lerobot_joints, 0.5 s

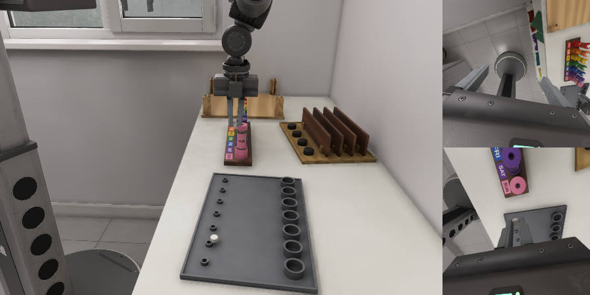R joints 35 85 -74 120 -56 -22 90, 262 -501 157, 0 0 -100, 47 -88 0, 14. L joints 133 -8 -134 106 -32 29 -157, 457 10 418, 0 0 -100, 0 -100 0, 110. Torso joints 909. Camera -478 -911 473, 77 47 -42, 52 -85 0
{"right_j1.pos": 34.8, "right_j2.pos": 85.0, "right_j3.pos": -74.3, "right_j4.pos": 120.1, "right_j5.pos": -56.3, "right_j6.pos": -22.1, "right_j7.pos": 89.6, "right_grip.pos": 13, "left_j1.pos": 132.8, "left_j2.pos": -8.0, "left_j3.pos": -133.6, "left_j4.pos": 106.4, "left_j5.pos": -32.2, "left_j6.pos": 28.9, "left_j7.pos": -157.4, "left_grip.pos": 100, "t1.pos": 909.0}

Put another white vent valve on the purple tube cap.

{"right_j1.pos": 44.5, "right_j2.pos": 70.3, "right_j3.pos": -68.5, "right_j4.pos": 109.2, "right_j5.pos": -73.4, "right_j6.pos": -20.3, "right_j7.pos": 95.1, "right_grip.pos": 0, "left_j1.pos": 132.9, "left_j2.pos": -8.0, "left_j3.pos": -133.5, "left_j4.pos": 106.6, "left_j5.pos": -32.2, "left_j6.pos": 28.8, "left_j7.pos": -157.3, "left_grip.pos": 100, "t1.pos": 909.0}
